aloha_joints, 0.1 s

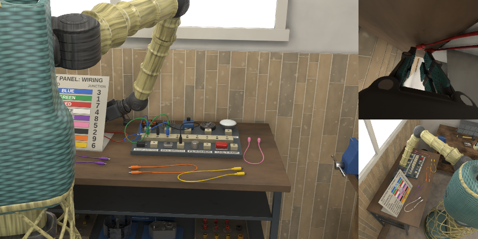R joints 103 40 18 95 66 -39 18, 750 -250 44, 37 80 -47, -91 42 0, 22. Torso joints 844. Base. Camera -1227 -275 775, 92 -16 -35, -17 -99 2
[1.798, 0.702, 0.309, 1.656, 1.152, -0.683, 0.306, 0.19, 0.844, 0.000, 0.000, 0.000]

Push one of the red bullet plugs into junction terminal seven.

[1.779, 0.691, 0.311, 1.644, 1.172, -0.689, 0.289, 0.19, 0.844, 0.000, 0.000, 0.000]
